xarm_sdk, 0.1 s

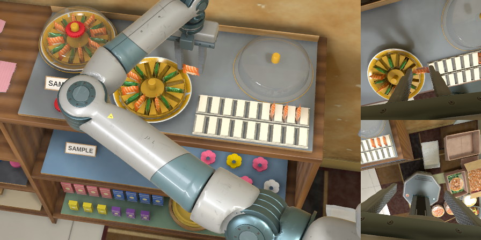R 356 65 1145, 0 0 -100, 0 -100 0, 128. L 458 589 953, 0 -1 -100, 24 -97 1, 44. Base. Camera -352 167 2213, 44 25 -86, 47 -88 -1
right.set_servo_cartesian([356.2, 64.6, 1145.0, 179.9, 0.1, 0.0])
right.set_gripper_position(850)
left.set_servo_cartesian([457.9, 589.2, 953.0, 179.4, -0.1, 14.0])
left.set_gripper_position(293)
base.move(0.0, 0.0, 0.0)

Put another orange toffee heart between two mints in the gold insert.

right.set_servo_cartesian([356.4, 64.6, 1144.9, 179.9, 0.2, 0.0])
left.set_servo_cartesian([451.8, 645.8, 952.0, 180.3, 0.2, -14.0])
left.set_gripper_position(276)
